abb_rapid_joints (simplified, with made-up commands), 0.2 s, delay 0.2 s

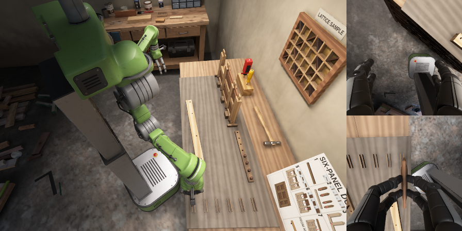R joints 86 -44 64 93 118 150 -113, 96 -474 170, 0 0 -100, -82 57 0, 2, tips 18 -8 146, 18 10 146, -18 9 147, -18 -9 147. L joints 19 -32 87 58 62 -150 133, 423 311 232, 0 1 -100, 0 -100 -1, 126, tips 18 74 147, 18 -74 147, -18 -74 147, -18 74 147. Torso joints 814. Base. Camera -50 -644 989, 31 54 -78, 81 -58 -8
T_ROB_R: MoveAbsJ [86.5,-43.7,64.4,93.1,118.4,149.6,-113.0], v10, fine, tool0;
T_ROB_R: g_MoveTo 2.1;
T_ROB_R: Set_thumb [18.3,-8.4,146.3];
T_ROB_R: Set_index [18.4,9.7,146.2];
T_ROB_R: Set_middle [-18.4,9.3,147.1];
T_ROB_R: Set_ring [-18.4,-8.9,146.9];
T_ROB_L: MoveAbsJ [19.0,-31.8,87.3,58.2,62.0,-150.3,132.9], v10, fine, tool0;
T_ROB_L: g_MoveTo 126.1;
T_ROB_L: Set_thumb [18.4,74.0,146.6];
T_ROB_L: Set_index [18.4,-74.1,146.5];
T_ROB_L: Set_middle [-18.4,-74.1,146.5];
T_ROB_L: Set_ring [-18.4,74.1,146.5];
Set_torso [814.5];
Set_base [0.0,0.0,0.0];

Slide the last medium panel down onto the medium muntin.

T_ROB_R: MoveAbsJ [86.5,-43.3,64.3,92.7,118.4,149.5,-113.0], v300, fine, tool0;
T_ROB_R: g_MoveTo 0.0;
T_ROB_R: Set_thumb [18.3,2.1,141.9];
T_ROB_R: Set_index [18.4,-3.9,139.7];
T_ROB_R: Set_middle [-18.4,-7.3,139.4];
T_ROB_R: Set_ring [-18.4,8.2,139.1];
T_ROB_L: MoveAbsJ [18.8,-32.1,87.5,58.2,62.1,-150.3,133.2], v300, fine, tool0;
Set_base [42.4,91.3,0.0];
